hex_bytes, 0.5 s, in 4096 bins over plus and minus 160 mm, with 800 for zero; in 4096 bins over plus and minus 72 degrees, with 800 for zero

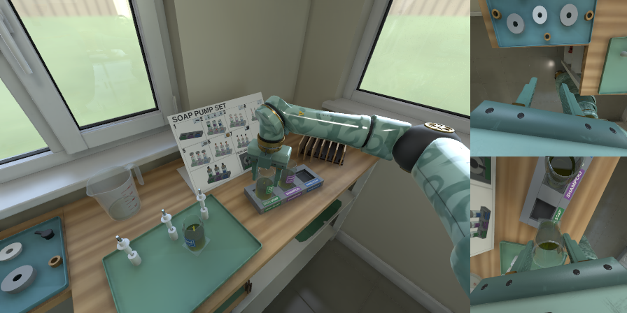R 92 411 429, 0 100 0, 91 0 -41, 56. L -495 325 34, -1 100 0, 91 1 40, 46. Base. Head -24 37. Camera 551, 0 60 80, 100 0 0

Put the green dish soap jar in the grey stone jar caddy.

9DF7A88C47F98009CB953800800800800800800953800800800800800
